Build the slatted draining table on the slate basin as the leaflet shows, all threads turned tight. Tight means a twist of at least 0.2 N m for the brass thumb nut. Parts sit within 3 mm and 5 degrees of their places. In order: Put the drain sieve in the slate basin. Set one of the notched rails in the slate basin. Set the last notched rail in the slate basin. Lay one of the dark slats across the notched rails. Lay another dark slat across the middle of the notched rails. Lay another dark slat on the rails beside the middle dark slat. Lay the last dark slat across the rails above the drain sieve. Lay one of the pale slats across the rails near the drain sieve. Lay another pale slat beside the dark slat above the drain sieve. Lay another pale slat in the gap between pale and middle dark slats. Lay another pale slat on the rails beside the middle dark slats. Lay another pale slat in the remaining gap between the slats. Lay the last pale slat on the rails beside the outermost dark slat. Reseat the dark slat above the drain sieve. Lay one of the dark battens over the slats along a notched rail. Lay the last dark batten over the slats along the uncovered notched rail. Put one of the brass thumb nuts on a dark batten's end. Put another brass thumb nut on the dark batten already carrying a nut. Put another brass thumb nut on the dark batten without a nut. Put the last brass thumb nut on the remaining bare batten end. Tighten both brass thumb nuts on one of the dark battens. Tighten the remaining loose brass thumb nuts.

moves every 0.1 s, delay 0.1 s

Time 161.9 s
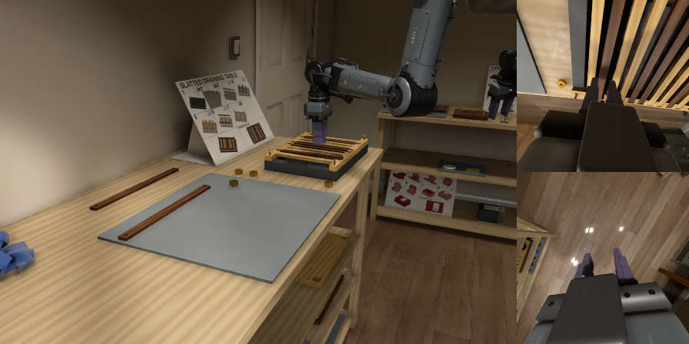C518 R711580656509594534596482524040e728539550 L546590595505600498547500588019e588540520

hold
L501500500
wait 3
L500503500500500500512
L501508500
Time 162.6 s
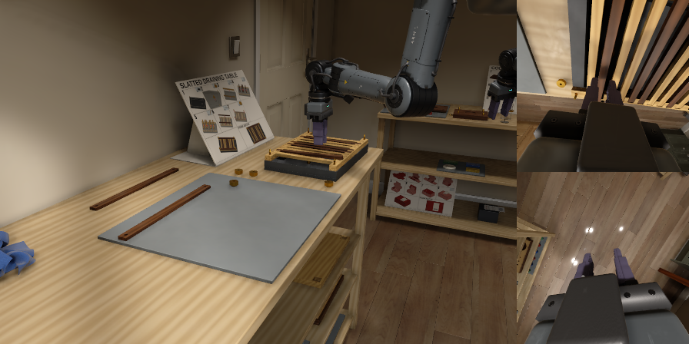C518 R711580656509594534596482524040e728539550 L546590595505600498547500588019e588540520

L501511500
L501512499501500500500
L501512499
L501513499501501499500
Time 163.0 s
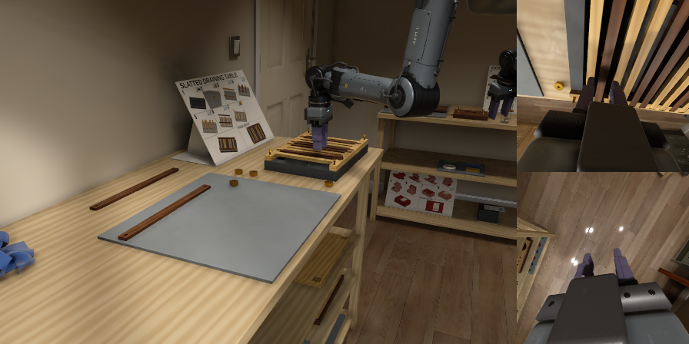C518 R711580656509594534596482523040e728539550 L547595595505600498547499588031e590540520

L500511500
L500507500
hold
L500501500
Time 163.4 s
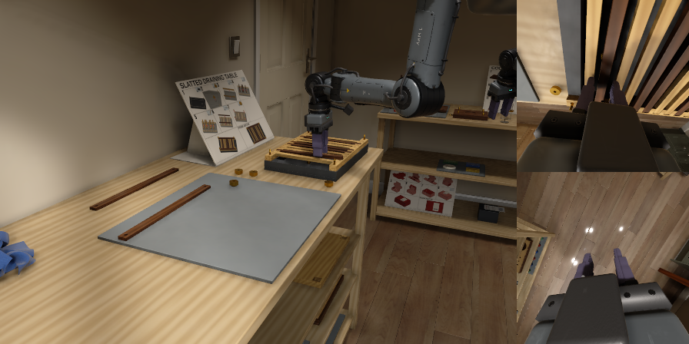C518 R711580656509594534596482523040e728539550 L547599595506600499548498588031e593540522

hold
hold
L500500500500500500481
hold
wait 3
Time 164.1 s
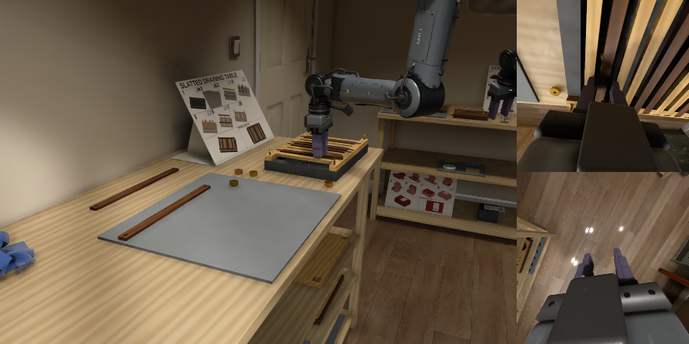C518 R711580656509594534596482523040e728539550 L547599595506600499548498588024e593540522

hold
hold
L500497500500499502495
L501494501500498503500
L501494502501498504500
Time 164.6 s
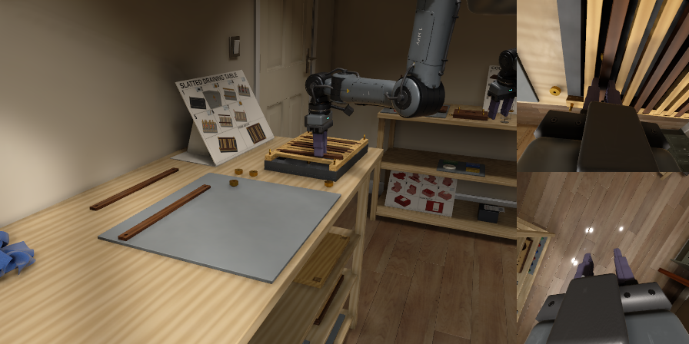C518 R711580656509594534596482523040e728539550 L547599595505600499547499588016e593540521

L501495502
L501497500500500501500
L500499500500500501500
hold
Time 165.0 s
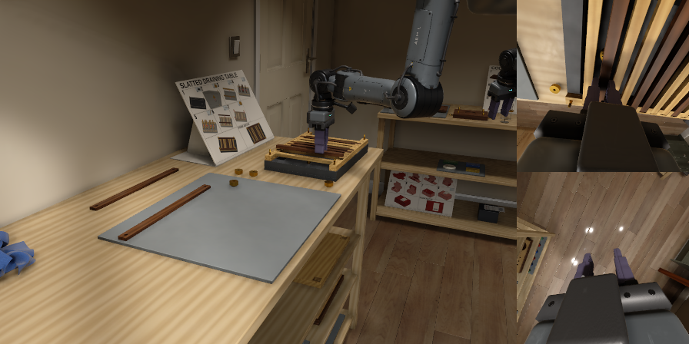C518 R711580656509594534596482524040e728539550 L547597596501600500546500589016e591540519

hold
hold
L500500501500499500500
L500501501
L500502501
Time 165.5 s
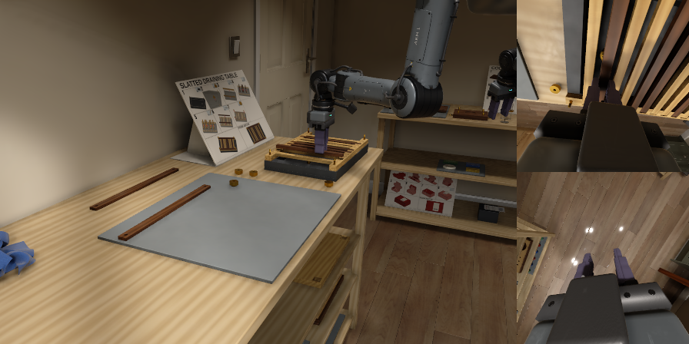C518 R711580656509594534596482524040e728539550 L547597596500600500545500589016e591540519

L501503500
L500504500
L500505500
L500505500
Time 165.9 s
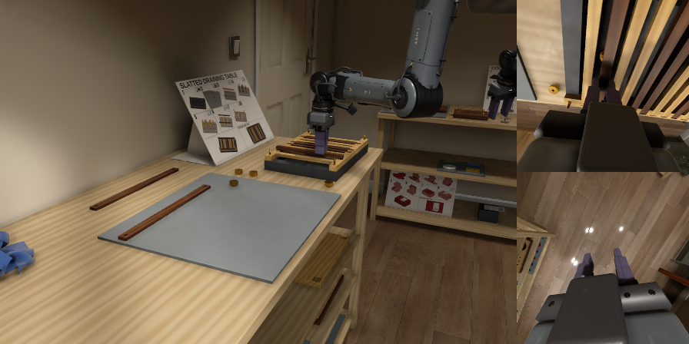C518 R711580656509594534596482524040e728539550 L548598596500600500545500589016e591540519

L500505500
L500504500
L499503500
L499503500
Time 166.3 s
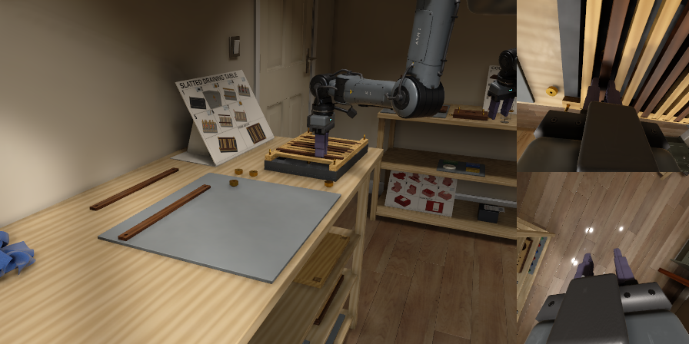C518 R711580656509594534596482523040e728539550 L548600596500600500545500589016e592540520

L500503500
hold
hold
L500500500500501500510
L500500500500501500503
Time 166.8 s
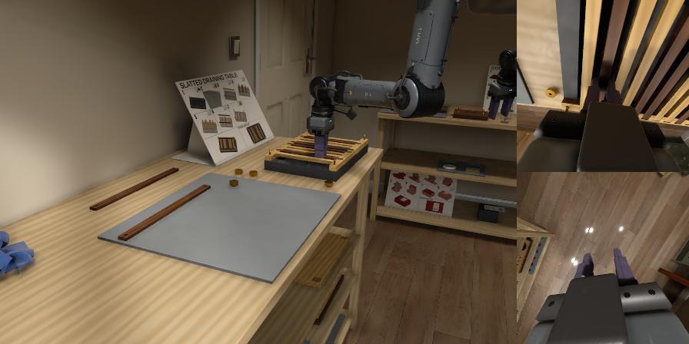C518 R711580656509594534596482524040e728539550 L547601596500600500545500589016e593540520

hold
L500496500
L500491499
L498484496500502500500
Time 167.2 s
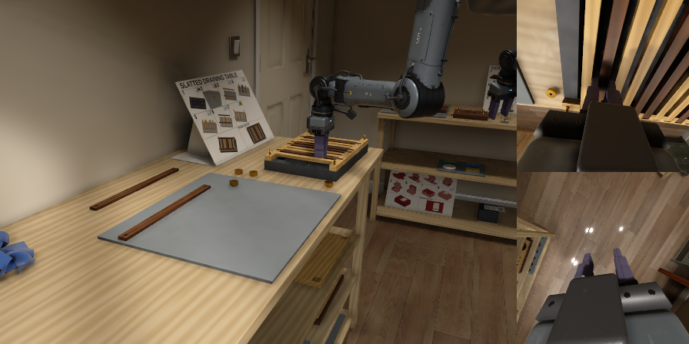C518 R711580656509594534596482524040e728539550 L547601596500600500546500589022e592540520

L494479491500505500500
L486481480500513500500
L479487468500520500500
L476494460500524500500
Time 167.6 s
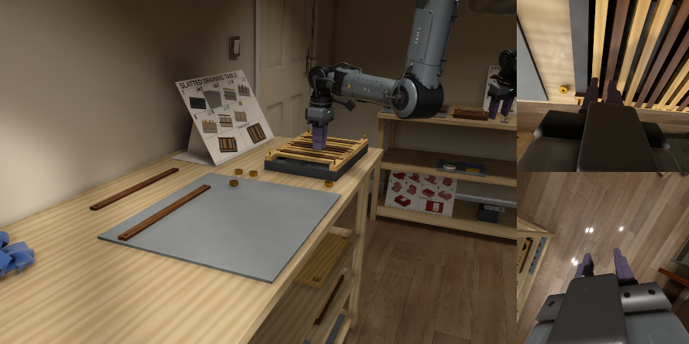C518 R711580656509594534596482523040e728539550 L544593591500600500555500584019e591540515

L474498457500527500500
L473500457500527500500
L473500457500527500500
L473500457499527500500
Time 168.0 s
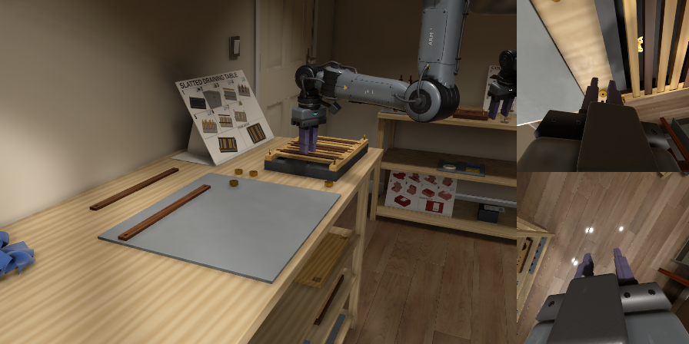C518 R711580656509594534596482524040e728539550 L533591573500600501582500557019e598540510

L472500457499527500500
L472500457500528500500
L473501457500528501500
L473500457500527501500
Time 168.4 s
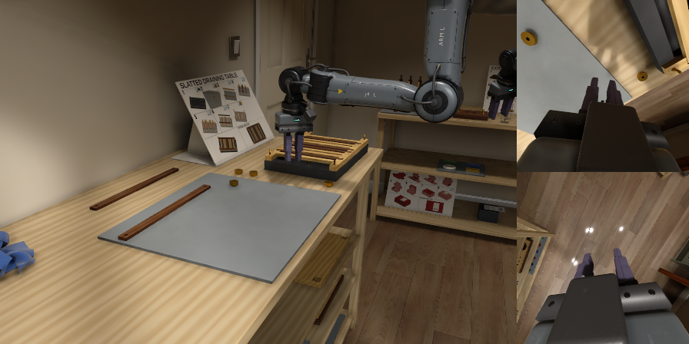C518 R711580656509594534596482524040e728539550 L522591553501600500598499518019e602540513

L472500457499527500500
L472499457499526500500
L472499457500525501500
L473500458500522501500
